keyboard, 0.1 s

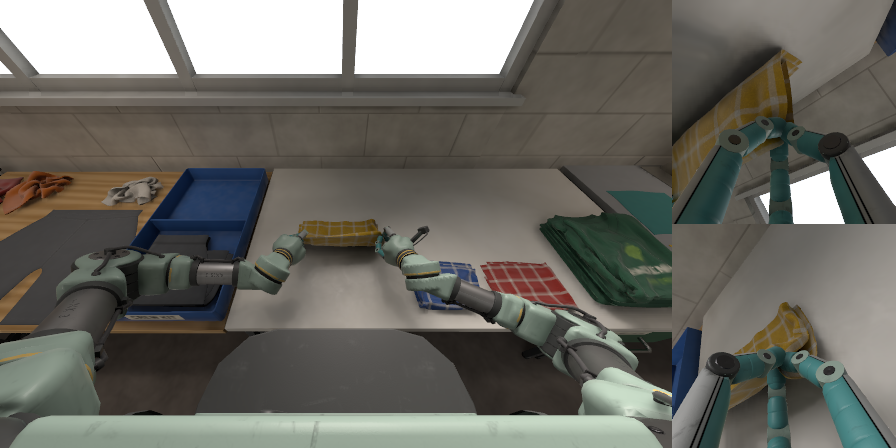R 162 581 449, -15 50 85, 27 85 -45, 1, tips 0 -7 144, -2 4 145, -15 -1 145. L -118 579 450, 15 50 85, -97 -8 22, 0, tips 0 4 147, 8 -1 147, -6 -9 147. Base. Head 0 49. Camera 1502, 0 75 66, 100 0 0

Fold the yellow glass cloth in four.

R> f9 s10 z20 L> f9 s10 z32
